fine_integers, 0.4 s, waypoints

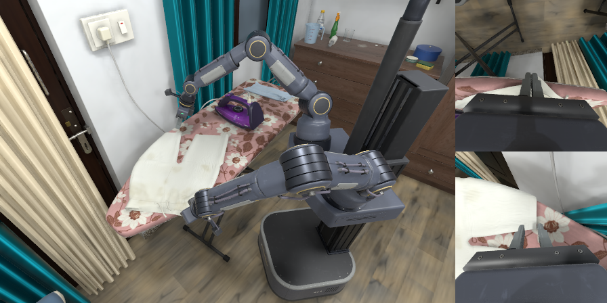R 649 -348 921, 37 -7 -93, -18 -98 0, 27. L 603 110 835, 24 -44 -87, 88 47 0, 2. Camera 552 637 1615, -10 -73 -67, -99 14 0
64904,-34792,92093,30392,-2820,5897,2682,60323,10956,83541,13707,22901,-3626,224

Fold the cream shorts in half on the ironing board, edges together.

66356,-34641,87719,30130,-3915,5917,2682,60323,10959,83543,13703,22901,-3618,514
